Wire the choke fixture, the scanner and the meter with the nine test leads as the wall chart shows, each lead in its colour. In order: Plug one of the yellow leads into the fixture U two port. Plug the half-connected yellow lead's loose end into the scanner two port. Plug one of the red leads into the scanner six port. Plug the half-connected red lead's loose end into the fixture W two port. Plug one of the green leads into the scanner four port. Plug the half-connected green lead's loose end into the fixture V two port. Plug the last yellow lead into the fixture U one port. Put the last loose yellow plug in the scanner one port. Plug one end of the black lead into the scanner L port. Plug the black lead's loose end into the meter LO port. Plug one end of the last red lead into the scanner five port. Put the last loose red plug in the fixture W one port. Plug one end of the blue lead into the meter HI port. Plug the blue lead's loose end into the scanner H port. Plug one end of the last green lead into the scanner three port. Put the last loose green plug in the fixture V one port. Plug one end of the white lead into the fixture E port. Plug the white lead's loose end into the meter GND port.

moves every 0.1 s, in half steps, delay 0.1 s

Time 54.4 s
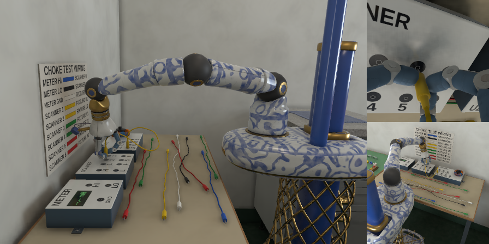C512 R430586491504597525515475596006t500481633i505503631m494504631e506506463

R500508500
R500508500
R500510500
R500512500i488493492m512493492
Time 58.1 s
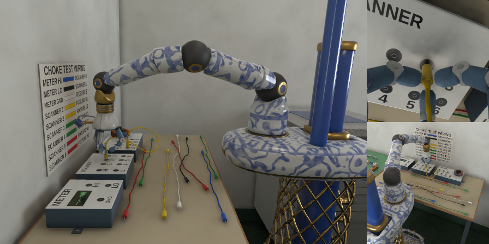C512 R430582490500600500514500599015t500485633i513508632m486508632e505495469

Rt500504500i496498500m504498500
Rt500505500i496497500m504498500
R500502500t500499500i501500500m504498500
Rt500501499i499499499m500500499
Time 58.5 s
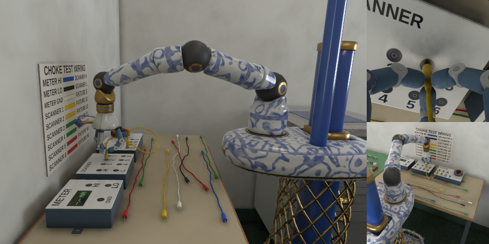C512 R430582489500600500514500599008t500488634i510507633m490506633e505495469

Rt500505497i494496496m505497496
R500506500
R500510500
R500514500
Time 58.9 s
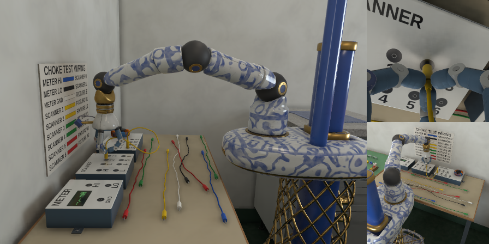C512 R430583489500600500514500599007t500489633i510507632m490506632e505496469

R500516500
R500518500
R502522501
R502522501
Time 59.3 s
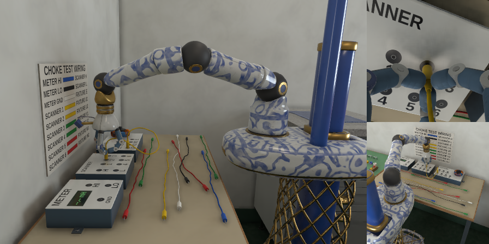C512 R430584489500600500514500599007t500489633i510507632m490505631e505496469

R502520501
Rt500505497i493496496m506497497
hold
Rt500506497i492495496m507496497
Rt500507497i491494496m508496497
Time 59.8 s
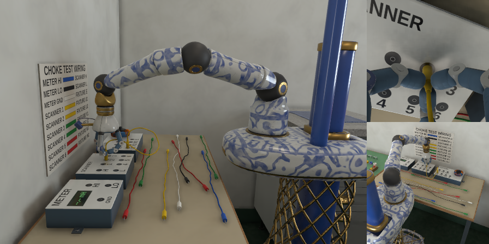C512 R430584489499600500514500599007t500488632i510506632m490505630e505496469

hold
R502516501t500502498i496497497m503498498
R502514501t500492500i506503500m494504501
R502512501t500485502i512507501m487508502
R500506500t500485501i514508502m485509503
R500496500t500490501m490506502
R502492501t500501500i501500501m499501501
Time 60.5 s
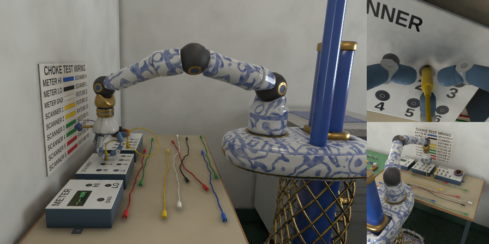C512 R430586489500600500514500599034t500474633i521512632m479512632e505497469

R500486500t500498500i502501500m498501500
R500476500t500494502i506504503m493504503
R500456500t500489506i512507509m488507509
R501436498t500483513i515509513m485509513
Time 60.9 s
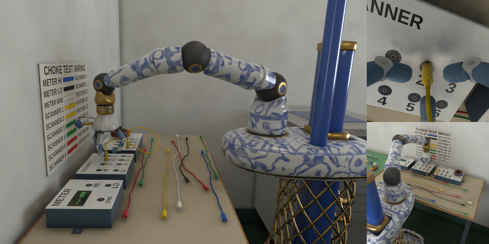C512 R430581489500600500514500599044t500470634i526515634m474515634e506494469

R504414491t500481512i516509511m484509511e518464496
R508398479t500480507i516509506m484509506e521460493
R511394465t500482502i516509502m484509502e524456492
R516396459t500482499i516509500m484509500e527456491
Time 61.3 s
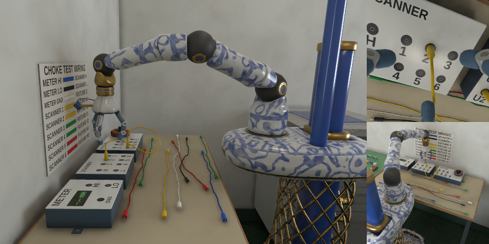C512 R431561486499600500514500599089t500447648i545526647m455526647e511484468

R530408472498498499500e534452490
R542424497499492497500
R548460533499474497500
R545498565500456496500
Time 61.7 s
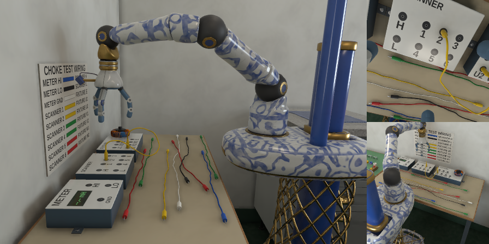C512 R438543483499600500508500600118t500432646i558533647m442533647e519473467

R538518575501446494500
R533524573500440496500
R531524567500436496500
R529524566500434496500e499484529
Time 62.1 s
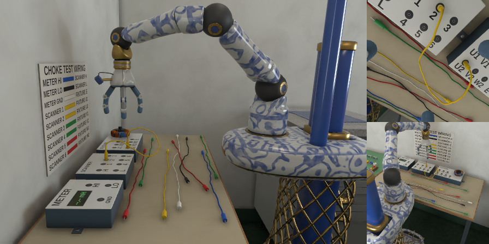C512 R446546498502600499467501594119t500432646i558534647m441534647e521466473

R528522564500434496500e499486529
R528520559499434497500e500484531
R528520561497432496500
R526520560498432495500
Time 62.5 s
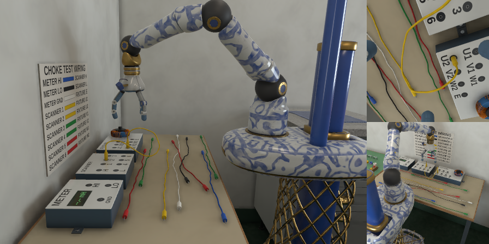C512 R452551512504600500425503566119t500432646i558534647m441534647e521463480

R525520557498432495500
R526518556497432496500
R526520556496430496500
R525520557496430496500e494496539
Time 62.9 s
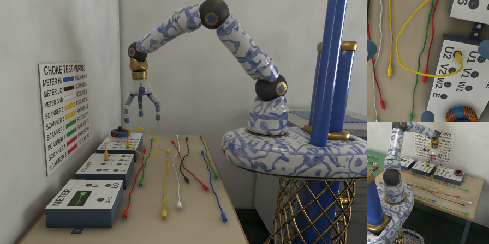C512 R458556525506600500402506519119t500432646i558534647m441534647e520460490

R526520560496432496500e495498538
R527520558496434496500e495496542
R528520561495434497500e495496545
R527522563493434496500
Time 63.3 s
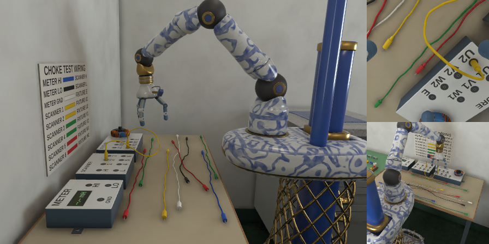C512 R464560538509600500406508467119t500432646i558534647m441534647e519459499

R527528563495436497500
R528534564495438497500
R528542561495442497500
R523550552495450497500
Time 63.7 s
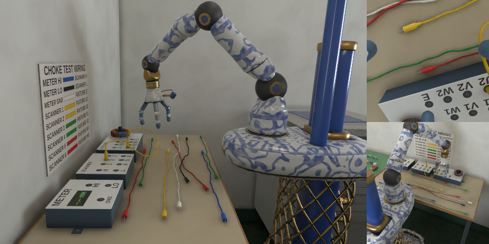C512 R470567552511599500433507426119t500432646i558534647m441534647e517461511

R516554535497464496500
R507552517498478499500
R504542506500490500500
R501526503e487516498
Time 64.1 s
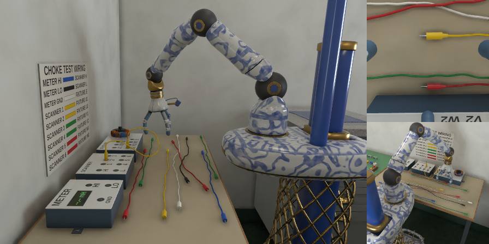C512 R473579559512599500453506412119t500432646i558534647m441534647e513466517

R500512500
hold
hold
hold
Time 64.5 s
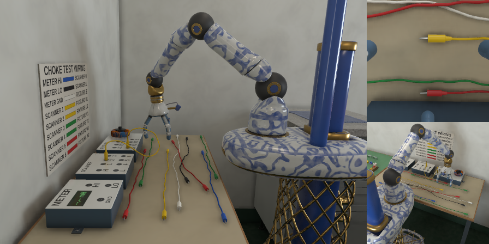C512 R473582559512599500453506412119t500432646i558534647m441534647e512467516

hold
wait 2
R500504496
R502510492
R503520486
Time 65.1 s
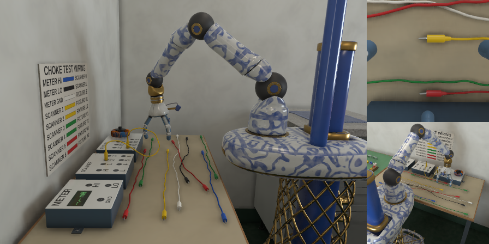C512 R473583558512599500453506412119t500432646i558534647m441534647e512467516

R502528479
R504536470
R503542468
R502542474500498500500
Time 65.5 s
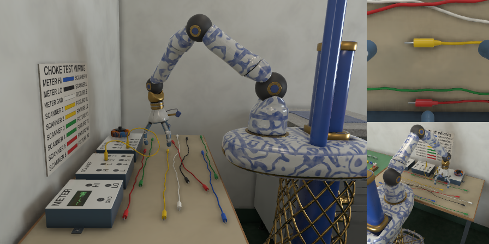C512 R474589553512599500453506412119t500432646i558534647m441534647e511469514

R501536485
R502524492
R502516496
R504506500
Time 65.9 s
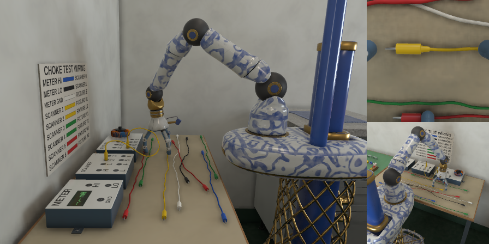C512 R474597550512599500453506412119t500432646i558534647m441534647e508473514

R508500502
R517500502
R524500501
R531500500
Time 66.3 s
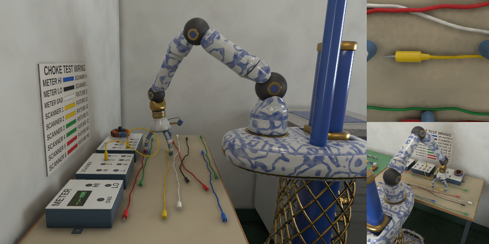C512 R478597550512599500453506412120t500432646i558534647m441534646e509472515

R536500500
R538498501e511486501
R537500503e509488500
R533500501e509488504
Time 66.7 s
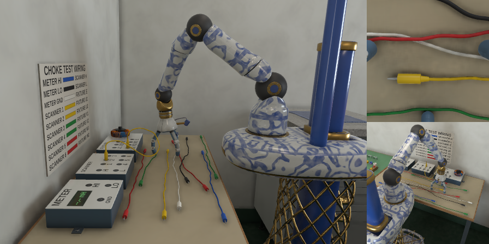C512 R486597551512599501453506412120t500432646i558534647m441534646e511468515

R529500501e509490504
R520500501e505494503
R509498500e502496501
R500496500e499500497
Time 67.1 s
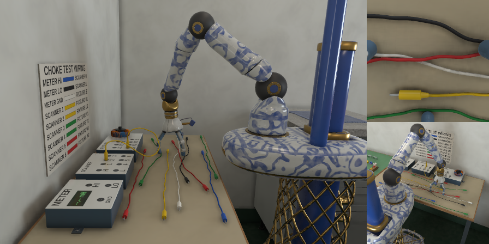C512 R490597551512599501453506412120t500432646i558534647m440534646e513466516

R491492500e500500496
R482482500e504496493
R475472501e505492489
R462476505e496502491
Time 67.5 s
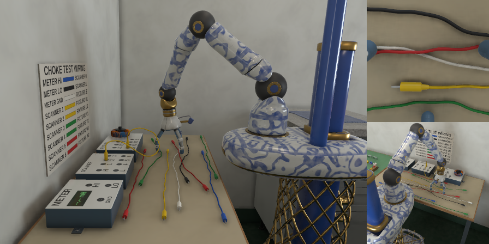C512 R486593551512599501453506412120t500432646i558534647m441534647e513466514

R446488509e484518496
R438498511e479528503
R440502512e478532504
R454514511e478532504
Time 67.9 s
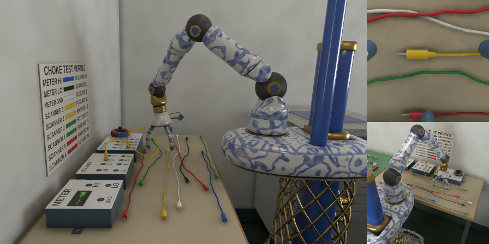C512 R474592553513599500453506412120t500432646i558534647m441534647e509471514

R470524507
R485524504
R497516501
R503512499
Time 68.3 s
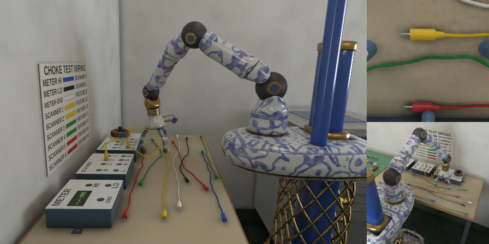C512 R470596554511599500453506412119t500432646i558534647m442534647e506475516

R507508499
R516508499m499500500
R525506499
R533506501
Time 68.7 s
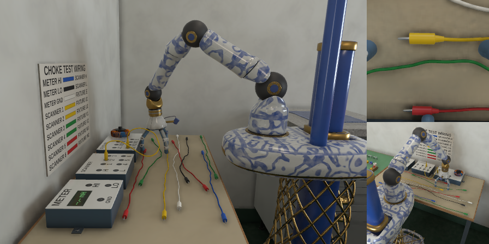C512 R472596554510599501453505412124t500432646i558534647m435537645e508473516

R538506501m506496502
R535506502m509495503
R531508500m512493504
R525508499m515491505
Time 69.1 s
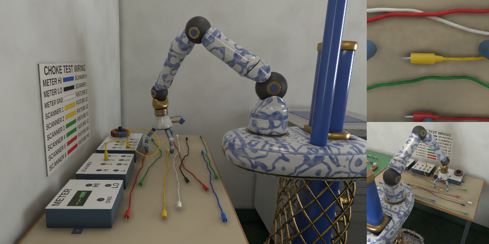C512 R478596554509600501453505412128t500432646i558534647m431540643e510470517

R518510500499500493500m518489506
R507510499m517489505
R498498499m501499500
R496486500m495503498
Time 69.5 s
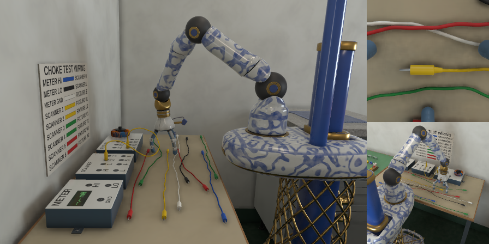C512 R480597554511599500453505412114t500432646i558534647m448530649e510470518

R496480500
R496478500m496503499
R498478499
R500484500
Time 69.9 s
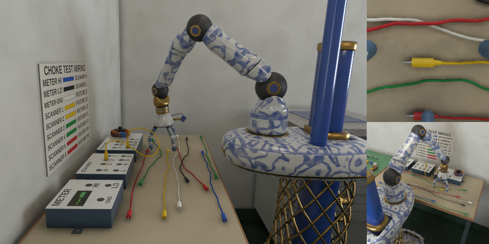C512 R479592554512599500453506412119t500432646i558534647m442534647e511468516

R500490500
R500494500
hold
hold
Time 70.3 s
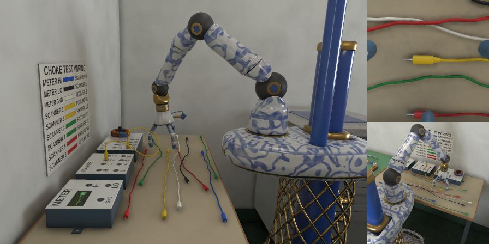C512 R479590554512599500453506412119t500432646i558534647m441534647e512467516

hold
hold
R496500500
R489500499
